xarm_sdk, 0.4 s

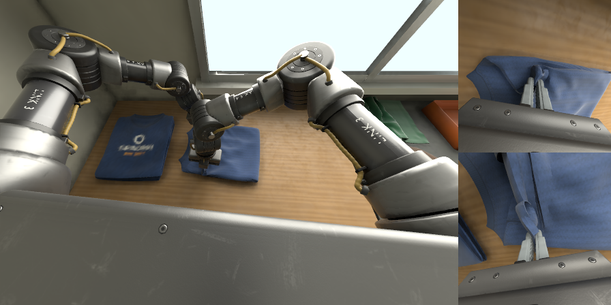R 376 136 40, 5 18 -98, 0 -98 -18, 6. L 565 146 40, 9 -25 -96, -3 -97 24, 7. Base. Head 6 60. Camera 116 7 618, 49 5 -87, 10 -99 0
right.set_servo_cartesian([376.4, 135.8, 39.7, -169.7, -2.9, -0.4])
right.set_gripper_position(49)
left.set_servo_cartesian([564.6, 146.4, 39.6, 165.8, -5.7, -0.5])
left.set_gripper_position(52)
base.move(0.0, 0.0, 0.0)
head.move(5.8, 60.2)

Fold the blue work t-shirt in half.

right.set_servo_cartesian([376.3, 140.1, 40.3, -169.1, -2.8, -0.4])
right.set_gripper_position(203)
left.set_servo_cartesian([564.3, 150.9, 38.4, 166.9, -5.6, -0.6])
left.set_gripper_position(199)
head.move(5.6, 60.2)
